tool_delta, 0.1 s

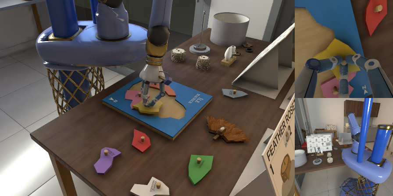R 3 544 727, -13 96 -25, -99 -15 -4, 7, tips 0 -12 145, 10 6 146, -10 5 146. Base. Camera 602, 0 58 81, 100 0 0

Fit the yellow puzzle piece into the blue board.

R500500501501498500493t500510495i486493492m513492492 B500500500
